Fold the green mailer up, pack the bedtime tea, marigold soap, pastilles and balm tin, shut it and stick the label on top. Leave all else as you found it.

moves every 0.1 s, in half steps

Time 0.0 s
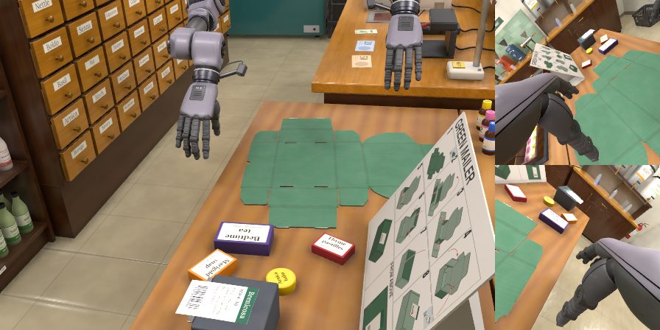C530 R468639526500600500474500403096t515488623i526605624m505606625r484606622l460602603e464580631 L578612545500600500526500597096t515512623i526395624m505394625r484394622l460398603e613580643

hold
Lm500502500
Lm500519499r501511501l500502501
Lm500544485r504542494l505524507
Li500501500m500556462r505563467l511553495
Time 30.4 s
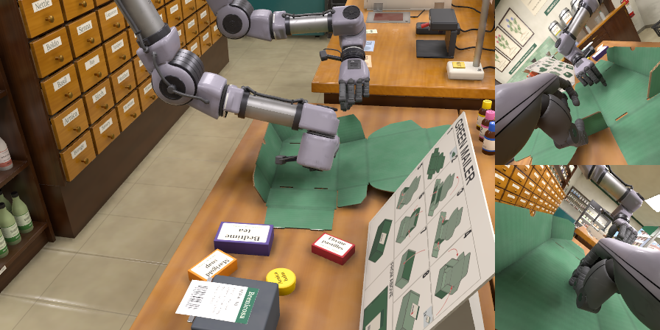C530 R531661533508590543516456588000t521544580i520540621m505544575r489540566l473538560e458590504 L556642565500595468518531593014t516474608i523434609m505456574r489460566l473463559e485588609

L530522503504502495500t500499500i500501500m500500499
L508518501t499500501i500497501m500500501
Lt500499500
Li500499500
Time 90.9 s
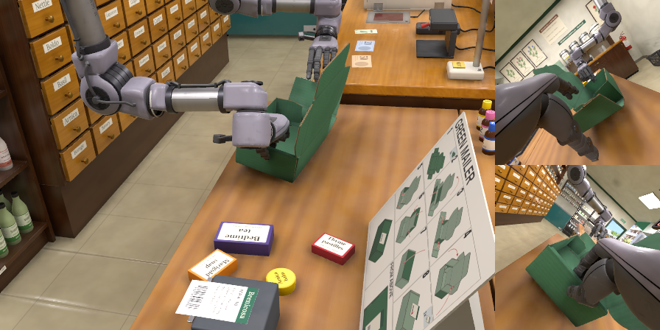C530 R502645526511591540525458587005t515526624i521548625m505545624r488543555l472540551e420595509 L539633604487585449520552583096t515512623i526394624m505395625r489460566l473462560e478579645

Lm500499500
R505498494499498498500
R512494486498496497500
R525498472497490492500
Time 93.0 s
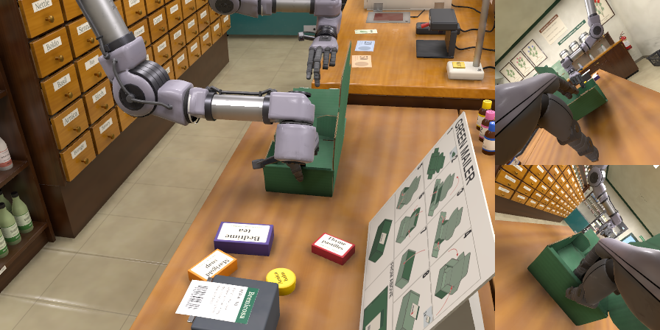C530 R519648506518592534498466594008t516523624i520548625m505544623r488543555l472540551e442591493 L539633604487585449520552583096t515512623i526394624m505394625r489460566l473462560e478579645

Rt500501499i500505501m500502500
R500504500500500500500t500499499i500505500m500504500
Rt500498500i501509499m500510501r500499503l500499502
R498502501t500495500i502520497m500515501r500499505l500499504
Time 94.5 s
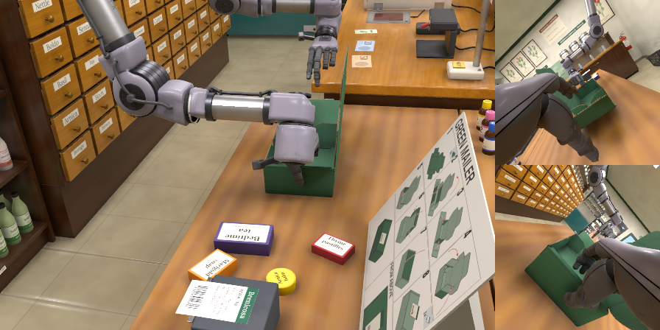C530 R519649507518592534498466594046t515515625i523576625m505576625r489540566l473537559e442591493 L539633604487585449520552583096t515512623i526394624m505394625r489460566l473462560e478579645

hold
R499498498 Lt500498500i500502500m500502500
R499484496 Lt500495501i500505501m500506500
R499468491501502502500 Lt500492501i499508501m500509500
R499452491502508506500 Lt500491501i499509500m500510500
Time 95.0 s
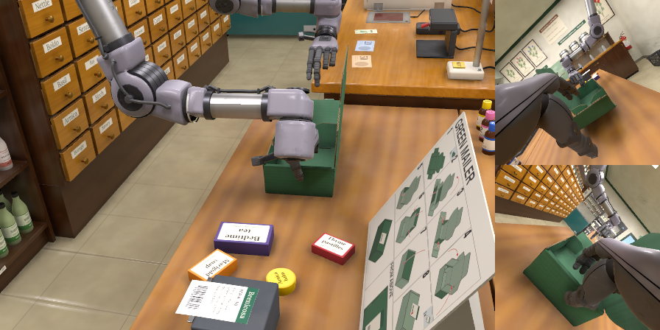C530 R519645505517592534499465594044t515517625i523576625m505576625r489540566l473537559e441591492 L539633604487585449520552583093t515508624i525399625m505399625r489460566l473462560e478579645

R499442496503512510500 Lt500489500i499510500m500511500
R500448497505512511500 Lt500489500i499510500m500511500
R500462497504510509500 Lt500489500i499510500m500511500
R499478498 Lt500489500i499511500m500511500
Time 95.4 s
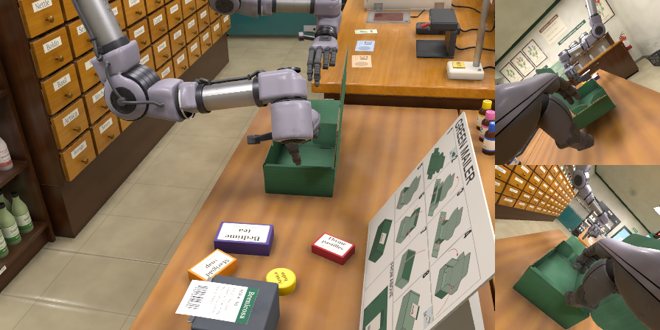C530 R518635505514593535510464593044t515517625i523576625m505576625r489540566l473537559e438592491 L539633604487585449520552583067t515494624i524413625m505413625r489460566l473462560e478579645

R500492503501504502500t500502500i500498500m500499500 Lt500489500i499511500m500511500
R491500511501504502500t500505500i499495500m500495500 Lt500499500i500501500m500501500
R481500518502506506500 Lt500491499i500504499m500504499r500500499l500500499
R471502525503508508500t500505500i499495500m500495500 Lt500501500i500502500m500501500r500500501l500501500
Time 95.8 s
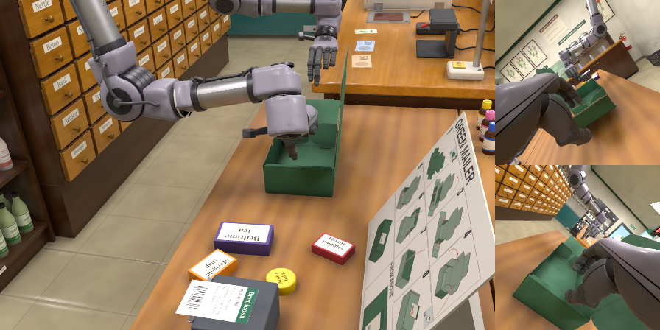C530 R516634507512593535514463592037t515521625i523572626m505572625r489540566l473537559e435593492 L539633604487585449520552583051t515486624i524420625m505420625r489460566l473462559e478579645

R468502528503510508500t500505500i499494500m500495500 Lt500497500i500505500m500505500
R469500529503510508500t500505500m500495500 Lt500499500i500501500m500500501r500500501
R469500529505508506500t500505500i499494500m500495500 Lt501484498i500507500m500506499r500499498l500499499
R473504527508504501500t500505500i499494500m500495500 Lt500499500i500501500m500501500r500500499l500499500
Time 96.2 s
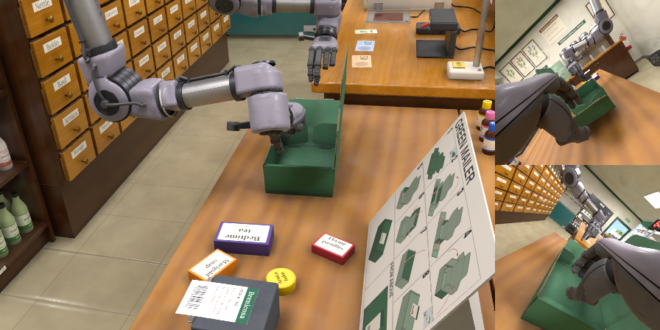C530 R509634513510592537522462590025t515526625i522566626m505567625r489540566l473537559e427595498 L539633604487585449520552583041t515481624i523425625m505424625r489460566l473463559e478579645

R474506526512502499500t500505500i499494500m500495500 Lt500501500
R477504526515500497500t499505500i499494500m500495500 Lt499505501i500499500m500499501r500500501
R477506526515500497500t499505500i499494500m500495500 L498500497
R480508524512500496500t500505500i499494500m500495500 L493500483504498499500m500501500
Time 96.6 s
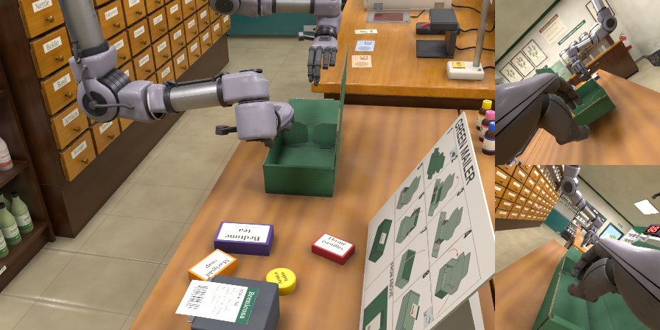C530 R504635519512588545522453585012t515532625i521559626m505561625r489540566l473537559e420596500 L539633604487585449520552583041t515481624i523426625m505425626r489460566l473462559e478579645

R485510521509500499500t500505500i499493500m500495500 L487502468510498497500
R491512514503500500500t500506500i499494500m500495500 L484502457512498496500
R497512510497500500500t500506500m500495500 L483502453512498496500
R501514509496500501500t500506500i500497499m500495500 L486502461512498496500
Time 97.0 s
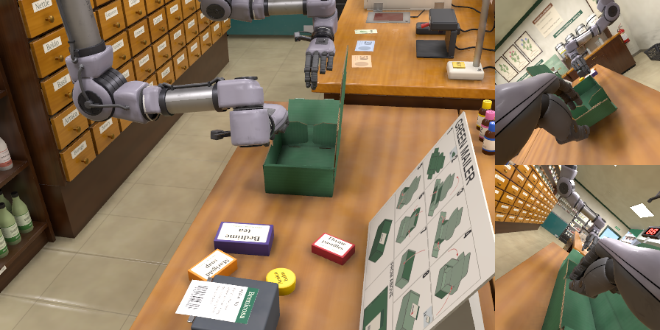C530 R502637522512587548522450584001t515538625i521553626m505555625r489540566l473537559e418596502 L536634597489589456520546587040t515481624i523426625m505426625r489460566l473462559e471584642

R503516508494500502500t500505498i500497498m500498499 L490500473509498499500
R504516509494500502500t502515494i499492496m500494496r500500498l500501498 L494500485504498499500
R503516510494500502500t502518492i499490496m500493496r500500497l500500497
R501520509494500502500t501508497i500495498m500497499r500500497 L500500500
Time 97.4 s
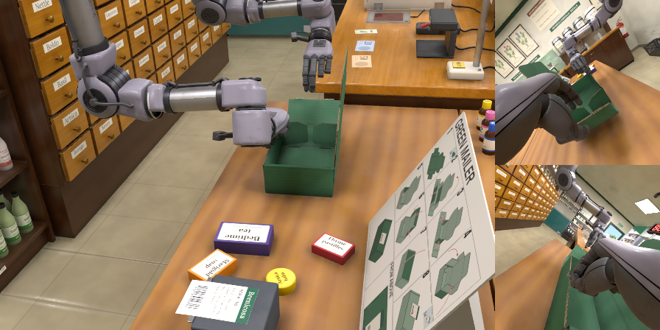C530 R502641524511589544523455586000t514543623i521551625m505550623r489540564l473538558e420595506 L534634592491592461520540589040t515481624i523426625m505426625r489460566l473462559e468586640

R502522506494500502500t501502500i500497499m500500501r500500497l500500498
R501520504496500501500r500500497l500500498
R500518503t501506498i500494498m500498499l500501498
Rt502517492i499486495m500491495r500501498
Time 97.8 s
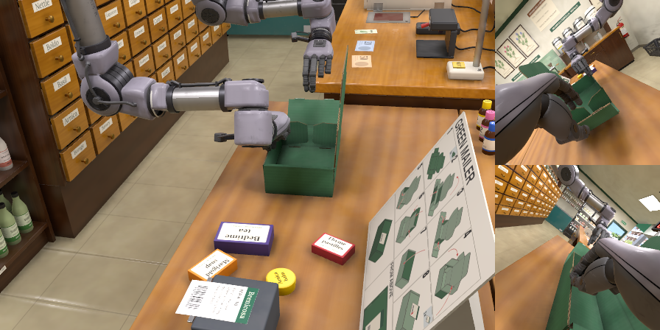C530 R503643525511590541523457587000t516546623i521555626m505552625r489540561l473538555e421595508 L534634591491591460520541589040t515481624i523426625m505426625r489460566l473462559e468585640

Rt503526484i498480491m500485491r500501498l500501498
R499514508r500501498l500501498
Rt503523485r500501497l500501498
Rt503519488i499483492m500490494l500501498
Rt501511493i499488495m500494497r500501497l500501498
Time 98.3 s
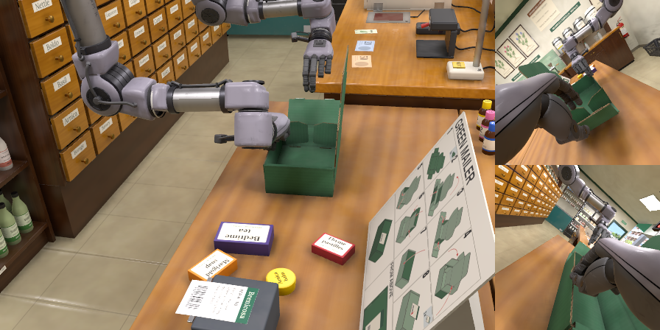C530 R503644525511590541523457588000t515549620i521554626m505549623r488542557l472539552e421595508 L534634592491591460520541589040t515481624i523426625m505426625r489460566l473462559e468586640

Rt500503497i499493497m500498499l500501498 L500498503
Rt502514492i499486495m500493496r500501498l500501498 L499498506
Rt503523487i498481492m500488493l500501499
Ri498481491r500501500
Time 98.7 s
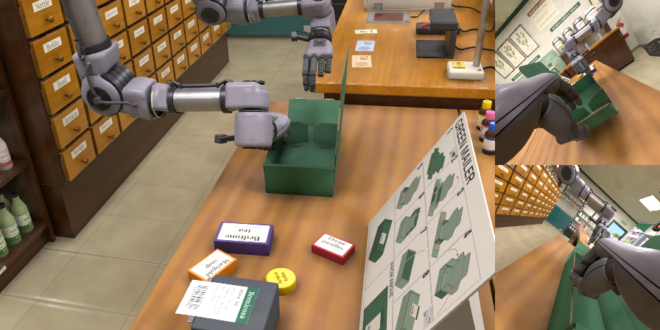C530 R503644525511590542523457587000t515548620i521553626m505548623r488543555l472541550e421595508 L534634592491591460520541589040t515481624i523426625m505426625r489460566l473462559e468585641

Rt504524488i498481491l500500501 L500500500
R498508501498500501500r500500501
Ri498480491 L499506496t500497500i500503500m500503500
Rt504523487 L499518491504500499500t500495500i500504500m500505500
L497528485506500498500i500504500m500505500
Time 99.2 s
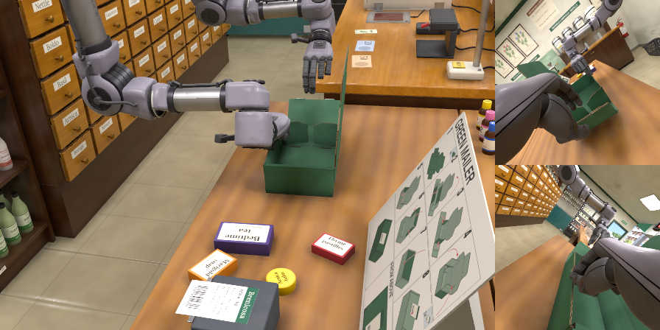C530 R503644525511591541523458588000t515550620i521554626m505549623r488543556l472541551e421595508 L534636591491592462520539590035t515478624i523428625m505428625r489460566l473462559e468586639

Rt504524487i498479490 L497534482508500497500i500501500m500501500
L496532484509500499500t501486497i499506499m500506498r500500498l500500498
L498526487t500499500i500502500m500501500r500501500l500501500
Ri498478490 L498514494504500499500t501493498i500504499m500504499r500500499l500500499
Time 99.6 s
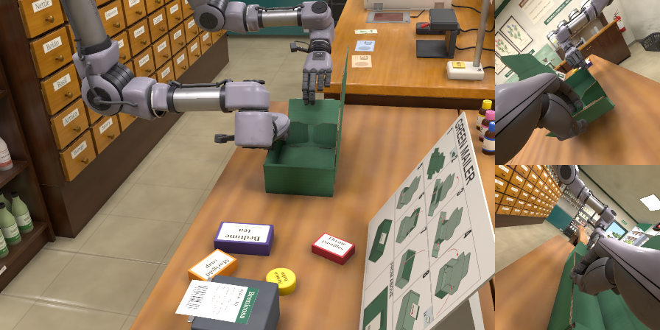C530 R503644525511591541523458588000t515550620i521554626m505549623r488543556l472541551e421595508 L534643588492594466520535592021t515469623i522433625m505433624r489460565l473462558e468588633

L499506498t500504501i500499501m500499501r500500501l500500501
Lt500499501i500502501m500503501
Li500502501m500503501
Lt500497501i500505500m500505500
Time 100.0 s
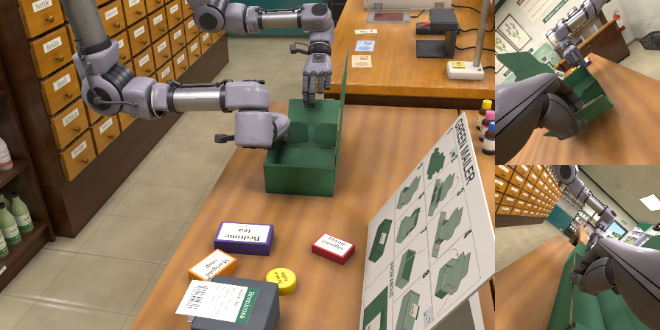C530 R503644525511591541523458588000t515550621i521554626m505549623r488543556l472541551e421595508 L533644587492594467520534592022t515471624i522434626m505434625r489460566l473462559e467589632

Lt500496500i499506500m500505500
Lt500495500i499506500m500505500
Lt500495500i499506500m500505500
Lt500496500i499506500m500505500
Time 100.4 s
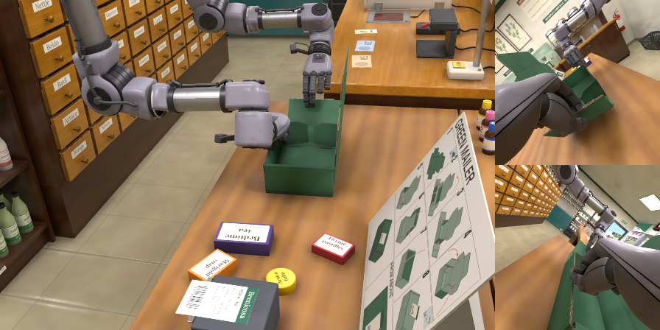C530 R503644525511591541523458588000t515550621i521554626m505549623r488543556l472541551e421595508 L533644587493594467520534592010t515466625i521441626m505441625r489460566l473462559e468589632

Lt500495500i499506500m500505500
Lt500495500i499507500m500505500
Lt500495500m500506500
Lt500494498i500505498m500503498
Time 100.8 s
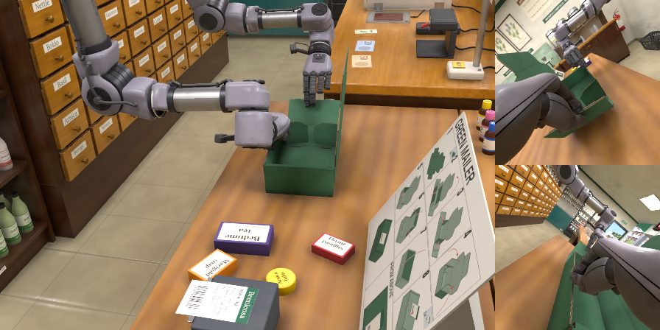C530 R503644525511591541523458588000t515550621i521554626m505549623r488543556l472541551e421595508 L533643587493594467520534592001t515462625i521447626m505446626r489460566l473462559e467589632

Lt502481492i499510495m500508495r500500498l500500498
Lt504469484i499516492m500513491r500500497
Lt505466482i499518491m500515491l500500497
L500492493502500499500i498519491r500500497
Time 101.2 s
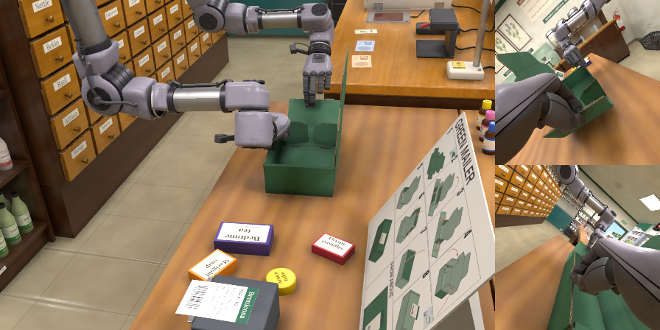C530 R503644525511591541523458588000t515550621i521555626m505549623r488543556l472541551e421595508 L533644587492594467520534592000t515460624i521447625m505447625r489460563l473462557e468589632

L496478481506500498500r500500497l500500498
L493466466509500499500l500500498
R500508503 L490462458510500497500r500500497l500500498
L489464454509500499500
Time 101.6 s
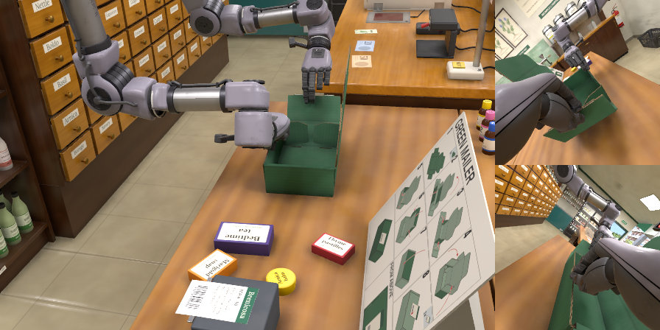C530 R503644525511591541523458588000t515550620i521555626m505549623r488543556l472541551e421595508 L532637581494596473521528594000t515459624i521447626m505447625r489460560l473462555e464591627

L488468449506500498500m500516491r500499497l500499498
L489474447504500499500
L486480443504500499500
L486486443504500499500t505470484i498521490r500499499l500499498
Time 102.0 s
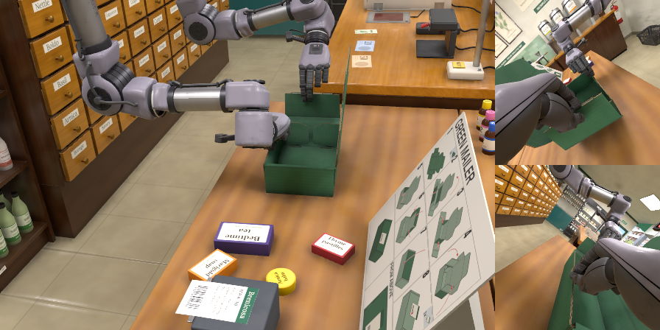C530 R503644525511591541523458588000t515550621i521555626m505549623r488543556l472541551e421595508 L530632569495597477521524595000t515458623i521446626m505446626r488459557l473461553e461593615

L486492443504500499500
L487498445
L490502455502500499500t506471485m500518489r500499499l500499499
L492504469
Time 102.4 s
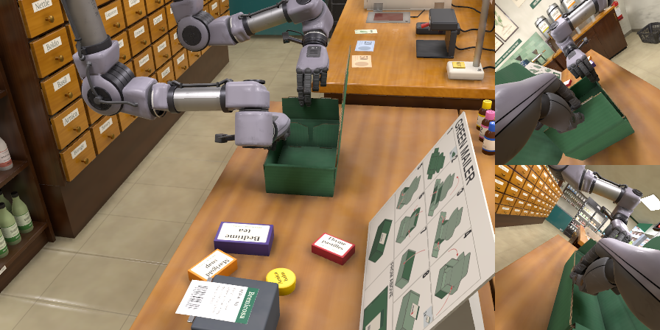C530 R503644525511591541523458588000t515550621i521555626m505549623r488543556l472541551e421595508 L527630559496598480521521596000t515458623i521446626m505446626r488458557l472461551e459594602

hold
L500504503t503484494i499512496m500509495
L502504516494500502500t500499500i500501500m500499500r500501501
L505506528492500503500t500500499i500499500l500501500
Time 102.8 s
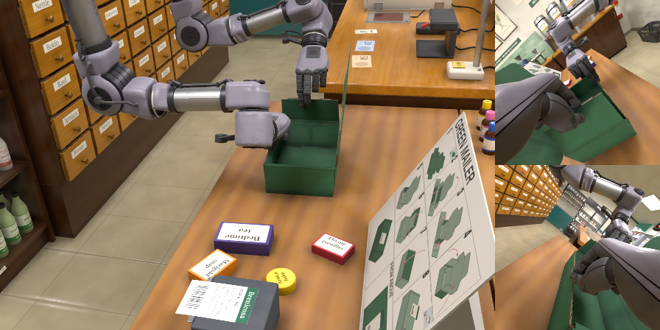C530 R503644525511591541523458588000t515550620i521555626m505549623r488543556l472541551e421595508 L527630558496598480521521596000t515459623i521444627m505445626r488458556l472460551e459594602

L509506540492500503500t500501500
L509506543492500503500i500501499m500500499
L509506543494500502500t500501500m500499499
L508506539496500501500t500504500i500496499m500495499l500500501
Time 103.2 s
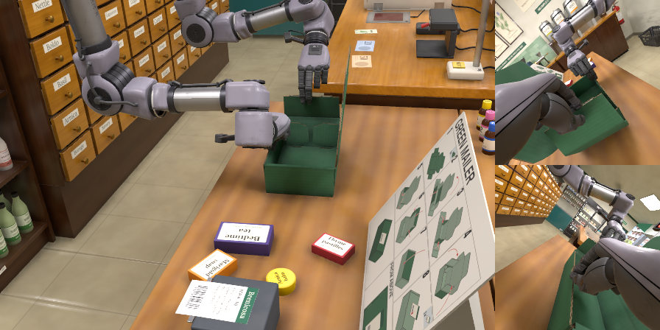C530 R503644525511591541523458588000t515550620i521555626m505549623r488543556l472541551e421595508 L529631566494597475520525595003t515461624i521443626m505443626r488458557l472461551e461593613

L507508534496500501500t500510500i501491498m500491499r500501504l500501504
L506510533496500501500t500514501i501489499m500490500r500501505l501502505
L507512534t500513501i501489500m500490500r500501506l501502505
L507510530497500500500t500512500i501490500m500491500r500501505l500501505
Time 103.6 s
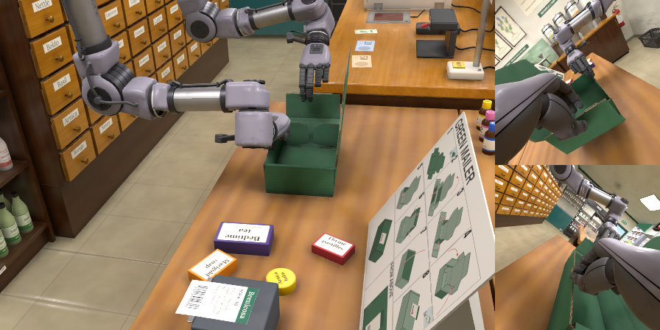C530 R503644525511591541523458588000t515550621i521555626m505549623r488543556l472541551e421595508 L531633574494596473520528594026t515474624i522432625m505433625r489459562l473463555e463592622

L505506521t500511500i501491500m500490500r500501504
L502494520496500501500t500510500i501491500m500491500
L504474522492500503500t500506500
L507466537488500504500m500497500l500500501
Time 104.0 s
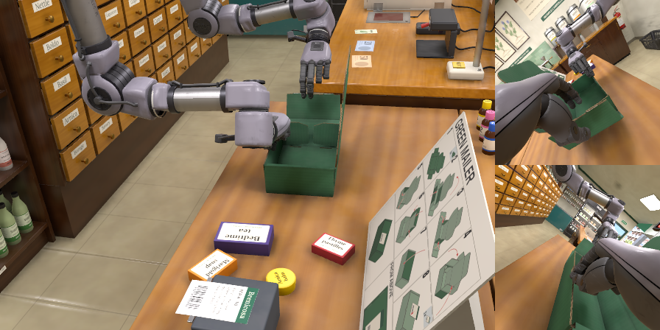C530 R503644525511591541523458588000t515550620i521555626m505549623r488543556l472541551e421595508 L532631578493595469520532593049t515485624i523422625m505422625r489460565l473463559e464591628

L511472553484500504500
L514494578479500505500
L520518599478500504500
L518530598481500504500
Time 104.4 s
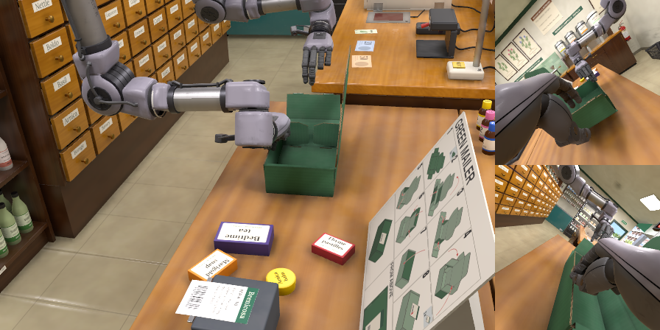C530 R503644525511591541523458588000t515550621i521555626m505549623r488543556l472541551e421595508 L534628591491590458519543588050t514486624i523421625m505421625r489460565l473463560e469584644

L516528580484500504500
L508518549490500503500
L502508520
hold
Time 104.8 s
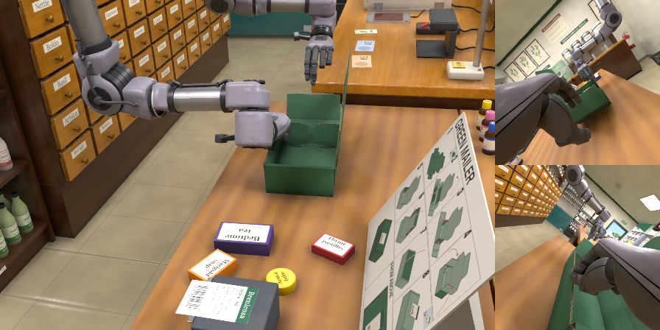C530 R503644525511591541523458588000t515550620i521555626m505549623r488543556l472541551e421595508 L537633605489585448518553583050t514486624i523421625m505421625r489460565l473463560e474579648

hold
hold
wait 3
L500502500
hold
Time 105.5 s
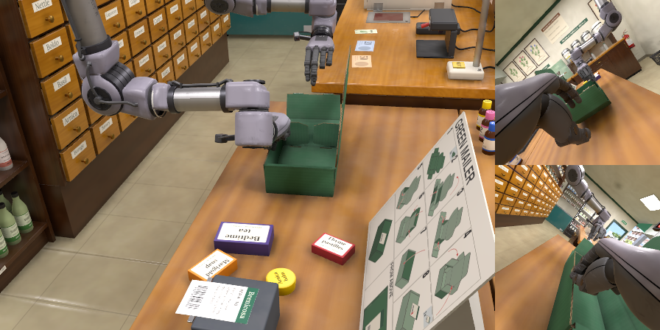C530 R503644525511591541523458588000t515550620i521555626m505549623r488543556l472541551e421595508 L537633605489585449518553583050t514486624i523421625m505421625r489460565l473463560e474580648

hold
L498500501
L498502497
L495512479
L491524460502500499500m500499500
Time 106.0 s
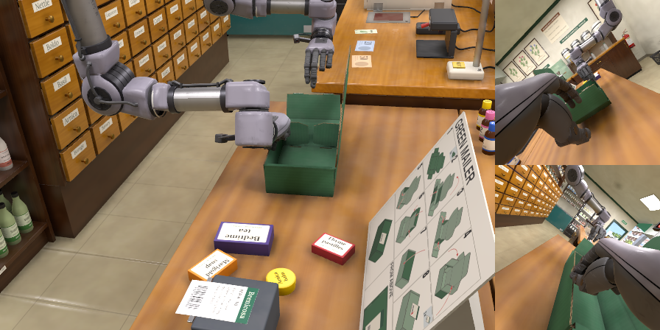C530 R503644525511591541523458588000t515550621i521555626m505549623r488543556l472541551e421595508 L536634603489585449518553583050t514486624i523421625m505421625r489460565l473463560e474580646

L486534443
L484534437500500500500
L484528437490500503500
L485518442479500505500
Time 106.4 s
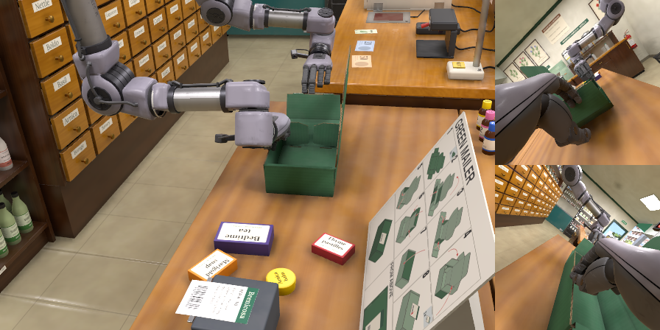C530 R503644525511591541523458588000t515550620i521555626m505549623r488543556l472541551e421595508 L533642588488582444518557580051t514486624i523421625m505420625r489460565l473463560e472585637

L487512445473500507500
L487506445472500505500
L486504443476500505500
L486502443484500504500t501499500m500501500
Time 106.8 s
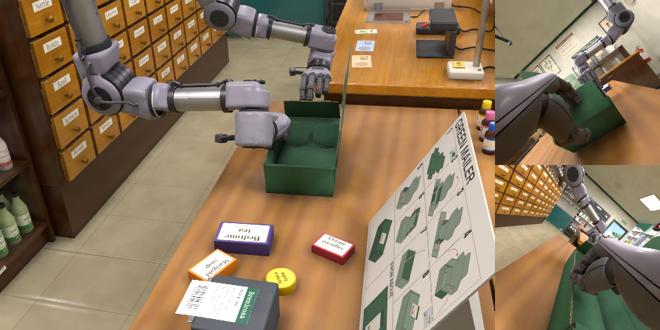C530 R503644525511591541523458588000t515551620i521555626m505549623r488543556l472541551e421595508 L531642576485571431515571569051t514486624i523421625m505420625r489460565l473463560e475586629

L487500441490500503500i500501500
L487500441
L487504448513500498500
L486510453530500493500
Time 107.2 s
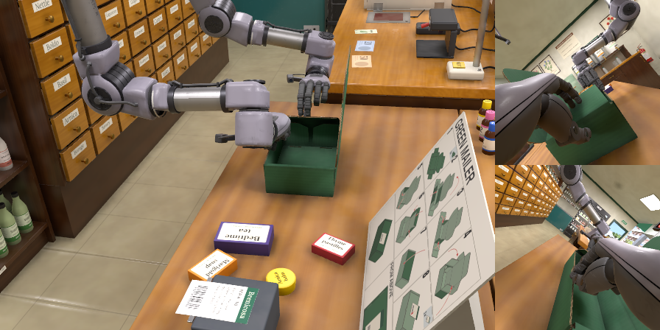C530 R503644525511591541523458588000t515551620i521555626m505549623r488543556l472541551e421595508 L528643562485573433516569571049t515485624i523421625m505421625r489460565l473463560e472589621

L489516464545500490500
L494520475553500489500t500499500i500501500m500502500
L497522485552500487500t500497500
L499524491548500488500t500492500i500503500m500503500r500499499l500499499
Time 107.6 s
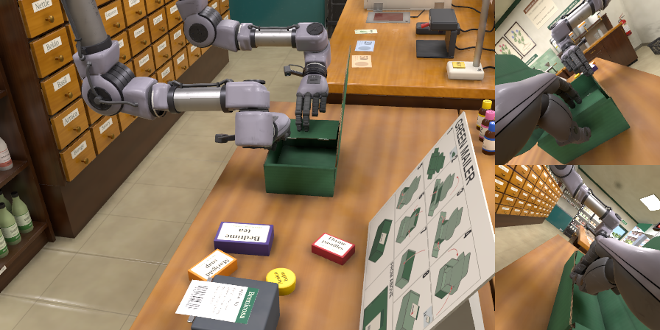C530 R503644525511591541523458588000t515551620i521555626m505549623r488543556l472541551e421595508 L527648558492593464520537591046t515484624i523422625m505422625r489460565l473463560e463593611

L498522497539500492500i500503500r500499498l500499498
L498520501530500493500
L500520503523502491500t500495499i500504499m500505499l500500498
L501516502519504486500i500505499m500505499r500500499
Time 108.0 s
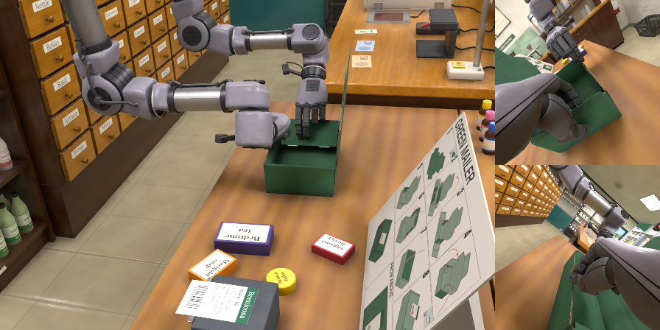C530 R503644525511591541523458588000t515551620i521555626m505549623r488543556l472541551e421595508 L527652559498599484522516596036t515477624i523426625m505426625r489459564l473462557e459593601

L502512503514504485500t500496500i500504500
L502508503509504486500m500502500
L501506504507504490500t500496500i500502501
L501504504t500496499i500504500m500502500
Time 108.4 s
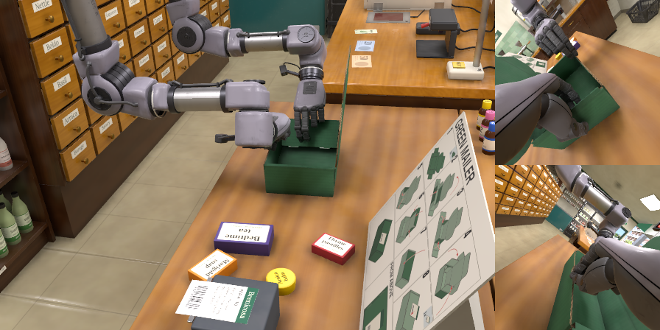C530 R503644525511591541523458588000t515551620i521555626m505549623r488543556l472541551e421595508 L528653559506599490526508596032t516475624i523427625m505428624r489459563l473462557e457594597

L502502506504500499500t500496499i500505499m500503500
L500502507i500505499m500504500
L501502509504500499500
hold
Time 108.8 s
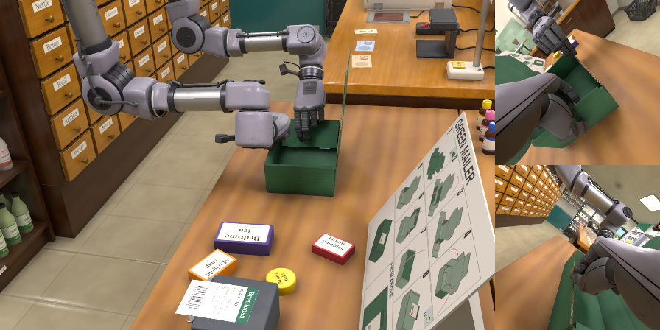C530 R503644525511590541523457588000t515551620i521555627m505549623r488543556l472541551e421595508 L528654560507600493526505596028t516473623i523429625m505430625r489459563l473462557e456594597

L501502509
L501502509503500500500t499497500i500505500
L501502509
L502502506502500499500m500503499
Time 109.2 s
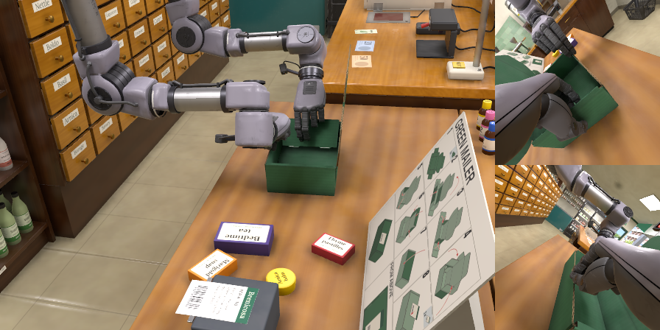C530 R503644526511590541523457588000t515551620i521555627m505549623r488543556l472541551e421595508 L528654560507600495526503596027t515472624i523430626m505431625r489459563l473462557e456594596

Lt500496499i500506499m500504499
Lt500494499i500507499m500505499
L502504506t500493498i500508498m500505499r500500499
L502508506t500492498m500505499l500500499
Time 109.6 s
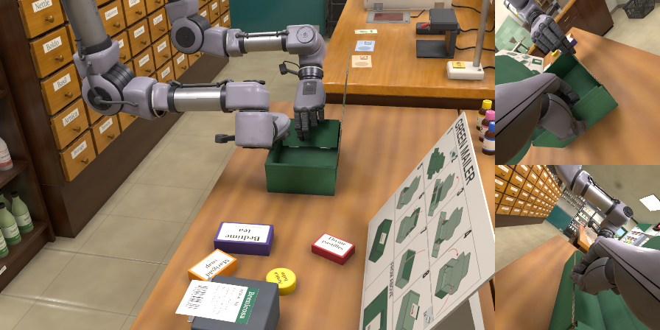C530 R503644526511590541523457588000t515551620i521555627m505549623r488543556l472541551e421595508 L528654560508600495526503596023t515471623i522432625m505433625r488458562l473462557e456594596

Rt503519489i498480491m500490494r500500499l500500499 L502510506t500491498i499508498m500505499
Rt502511494i499484494m500494497r500501498l500501498 L502510506t501490497m500505498
Rt501503498i499489497m500498499 L500510507t501488497i500508498m500506498r500501500
Rt499494501i499494499m500501501r500501498l500501498 L500510507t501487497
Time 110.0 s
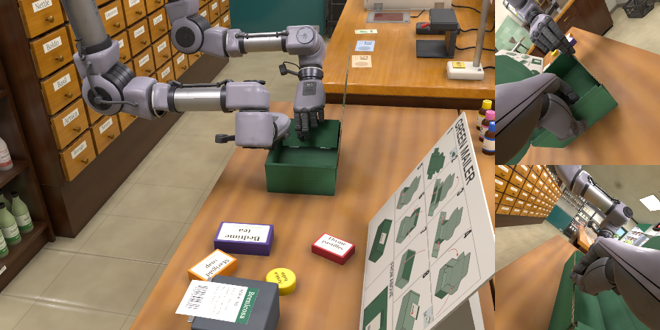C530 R503644526511590541523457588000t515550620i521556627m505550624r488544554l472542549e421595508 L528654560509600495526502596022t515470623i522433625m505434624r488458561l473462556e456593596

Rt499492502i500495499m500502502r500500501l500499501 L500510507500498503500
Rt499493501r500499503l500498503 Lt501485496i499509498m500507498r500501499l500499499
Rt499498499i499493498m500499500r500498505l501498505
Rt500510493i499487495m500494496 L500510507497498502500t501483495i499510498m500508498
